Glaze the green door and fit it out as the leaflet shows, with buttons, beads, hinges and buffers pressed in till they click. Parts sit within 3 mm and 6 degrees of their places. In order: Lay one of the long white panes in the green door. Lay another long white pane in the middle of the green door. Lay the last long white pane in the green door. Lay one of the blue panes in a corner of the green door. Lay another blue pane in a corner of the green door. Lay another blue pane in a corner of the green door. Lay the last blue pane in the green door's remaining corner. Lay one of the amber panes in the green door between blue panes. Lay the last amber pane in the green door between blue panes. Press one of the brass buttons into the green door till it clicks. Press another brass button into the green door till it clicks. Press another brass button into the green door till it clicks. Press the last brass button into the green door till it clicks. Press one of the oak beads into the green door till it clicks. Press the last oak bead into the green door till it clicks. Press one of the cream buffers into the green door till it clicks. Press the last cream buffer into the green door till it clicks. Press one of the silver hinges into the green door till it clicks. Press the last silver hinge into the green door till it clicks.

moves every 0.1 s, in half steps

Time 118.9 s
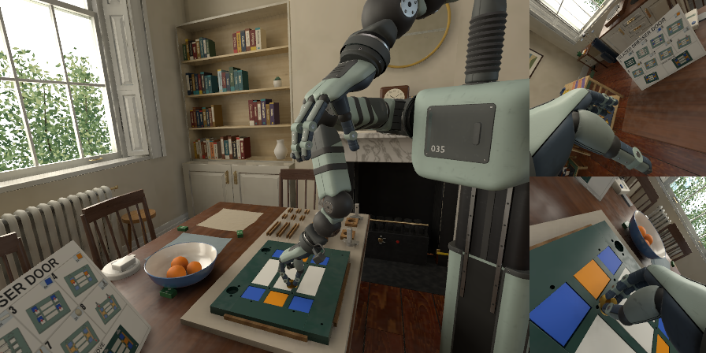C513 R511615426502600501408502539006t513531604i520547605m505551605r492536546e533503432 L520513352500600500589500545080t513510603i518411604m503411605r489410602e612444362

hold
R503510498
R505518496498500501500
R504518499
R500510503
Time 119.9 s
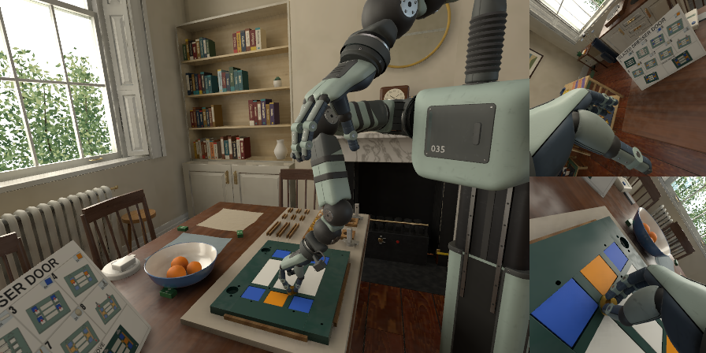C513 R511620426502600500408502539006t512531604i520547605m505551605r492536546e533508431 L520513352500600500589500545080t513510603i518411604m503411605r489410602e612444362

R501500502
hold
hold
R501504502
R503510500
R503514500
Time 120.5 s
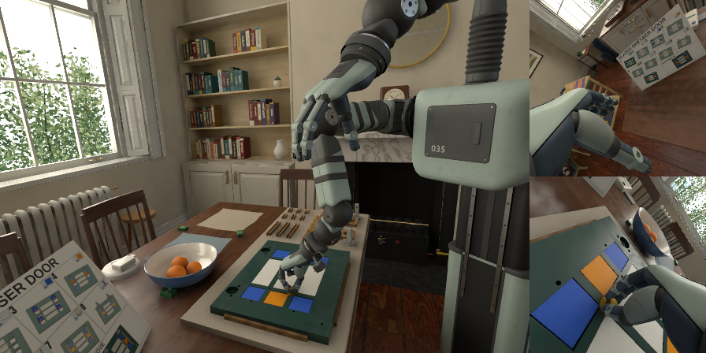C513 R511621426501600500408501539006t512530604i520546604m505550604r492536546e533509431 L520513352500600500589501545080t513510603i518411604m503411605r489410602e612444362

R503520500t500512496m500495498
R503524500t501513495
R504528502t502514495i499496499
R504528502
hold
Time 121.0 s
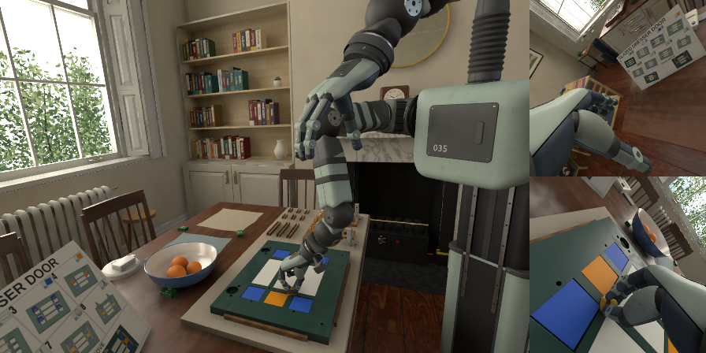C513 R511621426500600500408500539006t512529604i519545604m505549604r492536546e533510431 L521513352499600500589501545080t513510603i518411604m503411605r489410602e611444362

hold
R506510501
R506496501
R504492502m500495498
Ri499495498
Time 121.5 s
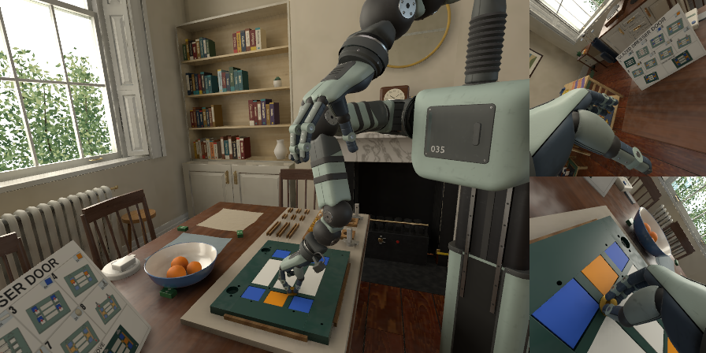C513 R511621426502600500408502539005t512530604i519545605m505550604r492536546e533509431 L519513352500600500589500545080t513510603i518411604m503411605r489410602e611444362

hold
hold
R501496502t501510497i499496498m500495498
R501498502t500503499i500499499m500498499
Rt500499500i500501500m500500499
R502492503i500500501m500500499
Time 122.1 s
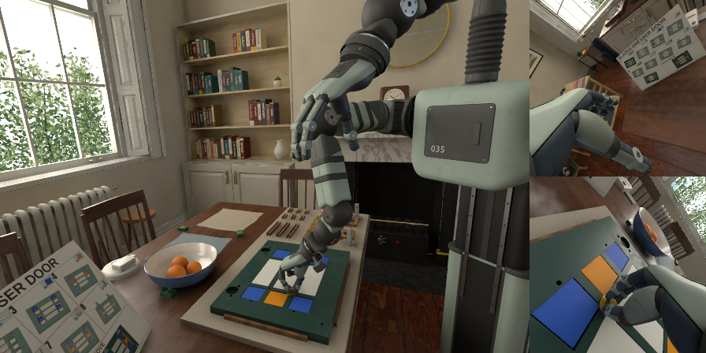C513 R511621426501600500408501539007t512529604i520546604m505551605r492536546e533509431 L520513352500600500589501545080t513510603i518411604m503411605r489410602e612444362

R503474508i499500500m500501500
R506458518t500500499i499500500
R510462552t500498500i500502500m500503501
R516476587t500494500i501509500m500506500r500499504
R517486606m500505500r500499505
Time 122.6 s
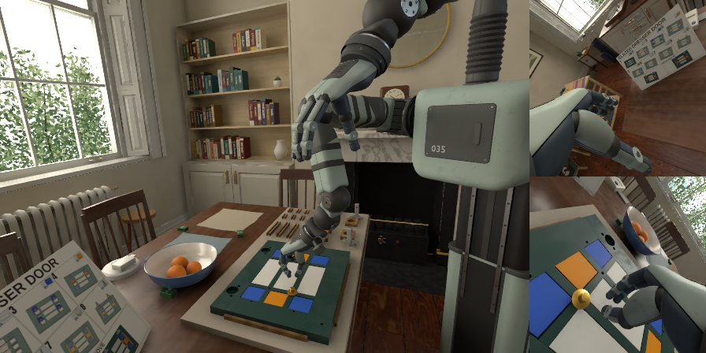C513 R513613436501600500408501539012t513527604i519549605m505554605r492536547e531501437 L520513352500600500589500545080t513510603i518411604m503411605r489410602e612444362

R518492610m500502500r500500505
R519494609m500500501r500499504
R519494609r500499504
R521494608
R524494608i500501501r500499502
